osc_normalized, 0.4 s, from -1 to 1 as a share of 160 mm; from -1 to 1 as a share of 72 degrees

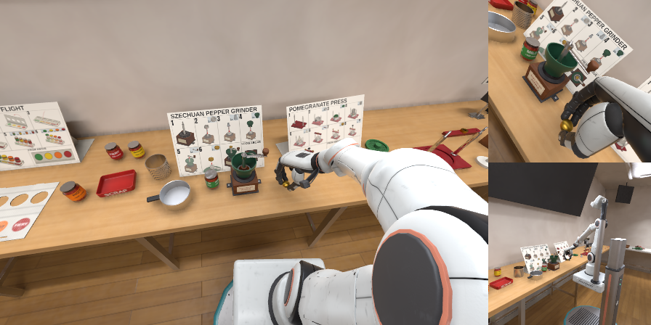R 443 -24 911, -1 1 -100, 86 51 0, 18, tips 22 47 176, 34 87 177, 9 85 176, -15 61 79, -31 59 72. Base. Head -1 48. Camera 19 155 1512, 67 -1 -74, -2 -100 0

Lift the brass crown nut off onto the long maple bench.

[-0.004, 0.004, -0.218, 0.000, 0.000, 0.000, 0.96, 0.000, 0.000, 0.000, 0.000, 0.000, 0.000, 0.000, 0.000, 0.000, 0.000, 0.000, 0.000, 0.000, 0.000, 0.000, 0.000, 0.000, 0.000, 0.000, 0.000]
